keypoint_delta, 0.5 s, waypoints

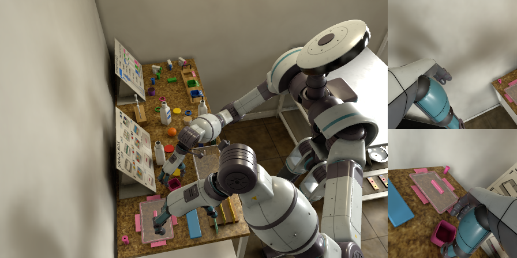R -137 1313 883, 0 100 1, -82 1 -57, 72, tips 22 12 153, 30 104 155, 5 104 155. L -38 765 386, 0 100 0, 98 0 21, 119, tips 21 14 152, 30 -130 154, 6 -130 154. Base. Camera 1398, -2 73 68, 100 3 0

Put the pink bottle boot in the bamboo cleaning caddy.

R498539501502501499493499496t500499500i500500500m500500500 L500500500 B500500500
